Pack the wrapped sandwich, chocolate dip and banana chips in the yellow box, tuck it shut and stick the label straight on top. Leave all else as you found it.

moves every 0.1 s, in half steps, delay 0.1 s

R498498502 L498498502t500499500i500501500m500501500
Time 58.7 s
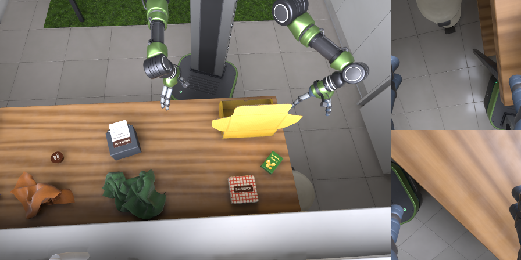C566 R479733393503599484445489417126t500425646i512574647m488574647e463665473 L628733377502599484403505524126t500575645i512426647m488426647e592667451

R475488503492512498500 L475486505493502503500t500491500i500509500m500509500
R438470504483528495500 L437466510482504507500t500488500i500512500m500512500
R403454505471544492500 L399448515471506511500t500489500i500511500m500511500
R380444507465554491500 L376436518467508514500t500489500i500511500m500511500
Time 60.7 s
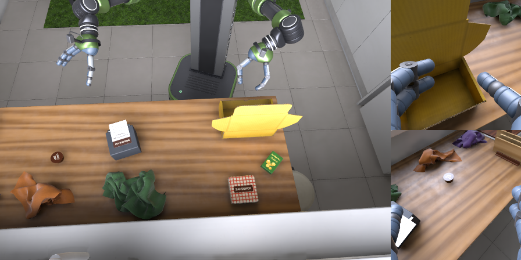C566 R387689392448555435422500563126t500425646i512574647m488574647e452677508 L554696384470562428408500539052t500535645i512466647m488466647e563677499

hold
hold
hold
R502500502
hold
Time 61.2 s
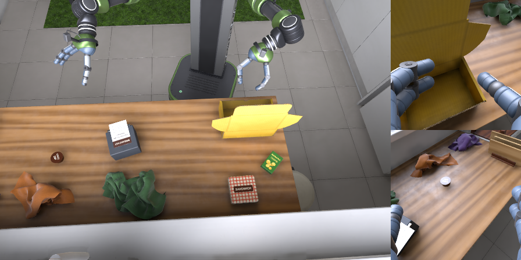C566 R386689392447555436423500564126t500425646i512574647m488574647e452677507 L554696384470562428408500539052t500535645i512466647m488466647e563677499

hold
R501498504
L502498502
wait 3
B501500504
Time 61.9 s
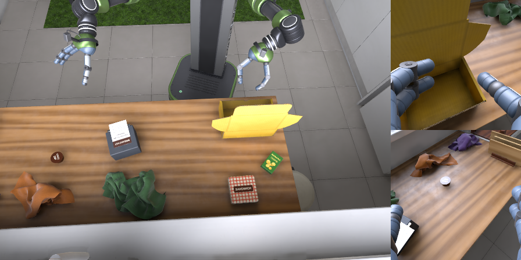C566 R386688392447555436423500564126t500425646i512574647m488574647e452677508 L554696384470562428408500539052t500535645i512466647m488466647e562677499

B505498513
R502500500 B510497526
B515496540
B519495551
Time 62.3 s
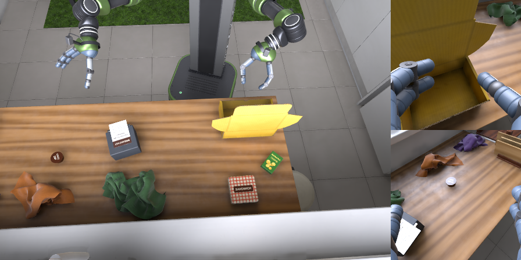C566 R392688383450555433420500559126t500425646i512574647m488574647e451677499 L560696384474562426406500533052t500535645i512466647m488466647e562677499

B523493560
B526493567
B527493572
B528493574
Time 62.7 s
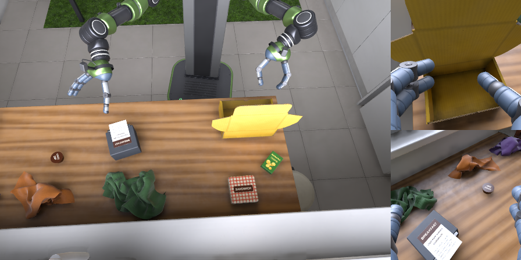C566 R415689352464555425410500543126t500425646i512574647m488574647e451677476 L580696384488562422401500515052t500535645i512466647m488466647e560677498

B528493574
B527493572
B525494567
B522494559
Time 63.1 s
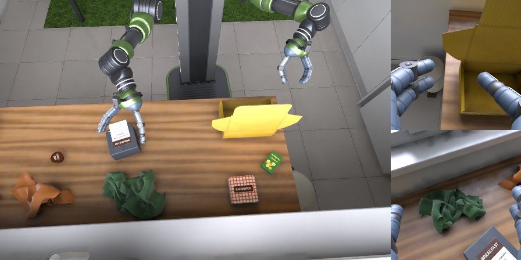C566 R449689322481555418403500522126t500425646i512574647m488574647e457677452 L603696390505562422400500493052t500535645i512466647m488466647e559677497

B518495549
L499498504 B514496538
R499496506 B510497526
B504499513
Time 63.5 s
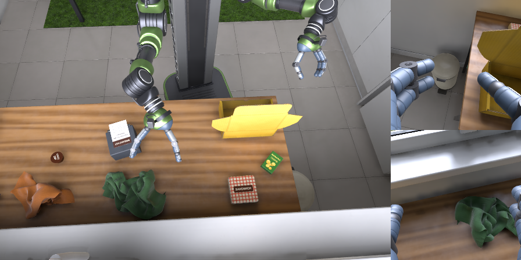C566 R474689308493555417400500509126t500425646i512574647m488574647e462677440 L616696396516562423402500479052t500535645i512466647m488466647e558677496

hold
hold
hold
hold
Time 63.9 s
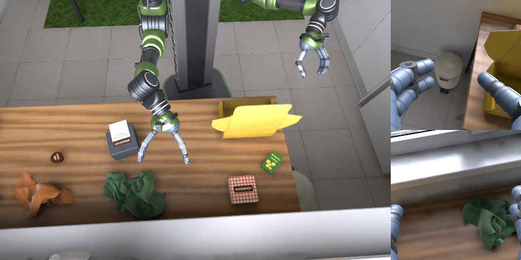C566 R476688307494555416400500507126t500425646i512574647m488574647e463677439 L618696398517562423402500478052t500535645i512466647m488466647e558677496

hold
R500502500 L500502500
R500508502e500510500 L500508502e500510500
R499520504e500522500 L499520504e500522500
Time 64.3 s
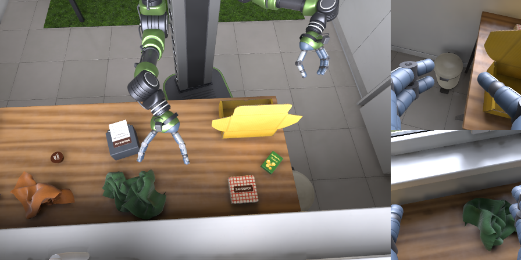C566 R476689307494555417400500507126t500425646i512574647m488574647e463677439 L618696397517562423402500478052t500535645i512466647m488466647e558677496

R499534504e500538500 L499536504e500538500
R500548502e500546500 L500550502e500546500
R500560502e500550502 L500560502e500550500
R500556502e500550500 L500556502e500550500
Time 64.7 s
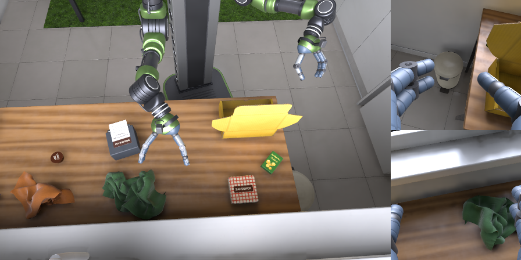C566 R476696307494555417400500507126t500425646i512574647m488574647e463684439 L618704398517562423402500478052t500535645i512466647m488466647e558685496

R500554502e500550500 L500552502e500550500
R500548502e500550500 L500548502e500550500
R500548502e500550500 L500548502e500550500
R500546502e500550498 L500548502e500550500
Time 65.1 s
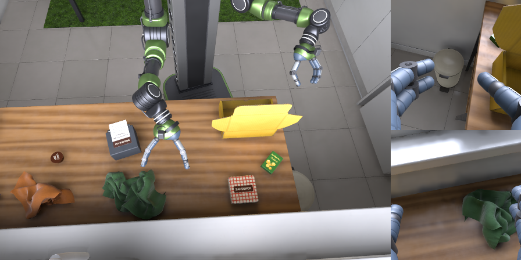C566 R476706307494555417400500507126t500425646i512574647m488574647e463693440 L618714398517562423402500478052t500535645i512466647m488466647e558694496

R500546502e500550498 L500546502e500550500
R500546502e500550498 L500546502e500550500
R500548502e500550500 L500548502e500550500
R500548502e500550500 L500550502e500550500
